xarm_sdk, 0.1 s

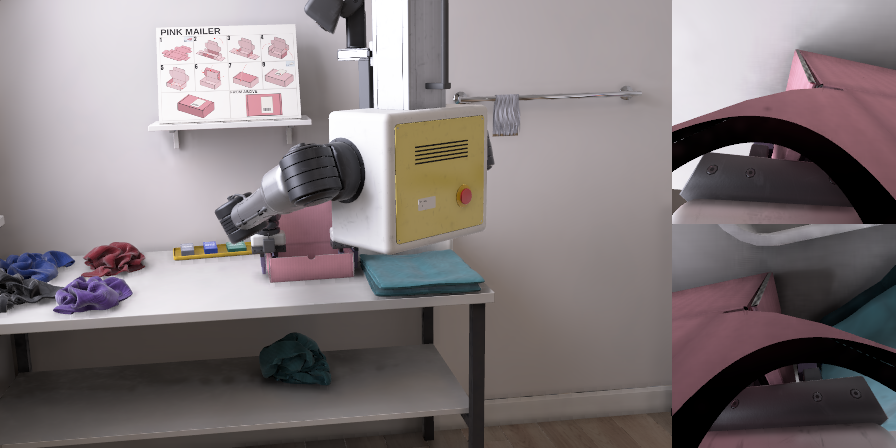R 492 -244 21, 0 0 -100, -53 -85 0, 25. L 613 -54 21, 0 0 -100, -53 -85 0, 21. Base. Camera -1128 1145 591, 75 -63 -21, -64 -76 -3
right.set_servo_cartesian([492.3, -244.0, 21.2, 179.9, 0.1, -32.1])
right.set_gripper_position(229)
left.set_servo_cartesian([613.4, -53.6, 21.2, 180.0, -0.3, -32.2])
left.set_gripper_position(188)
base.move(0.0, 0.0, 0.0)

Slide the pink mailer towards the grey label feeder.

right.set_servo_cartesian([492.1, -243.9, 20.1, 179.9, 0.3, -32.2])
left.set_servo_cartesian([613.3, -53.2, 20.3, 180.0, -0.1, -32.2])
left.set_gripper_position(228)
